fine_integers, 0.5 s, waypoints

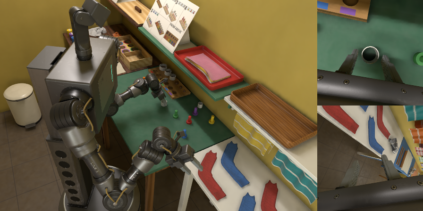R 549 -251 270, 69 -6 -72, 72 -6 69, 50. L 362 443 39, 36 23 -91, 53 -85 0, 54. Base. Camera 435 -893 1155, -6 75 -66, 99 12 5
54856,-25098,27037,18392,16805,6774,5038,36237,44265,3922,-28385,-8177,-6269,5371,0,0,0

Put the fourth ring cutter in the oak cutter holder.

54857,-25082,27039,18394,16804,6775,5038,36798,44658,2229,-28392,-8159,-6280,5371,-4,0,-3
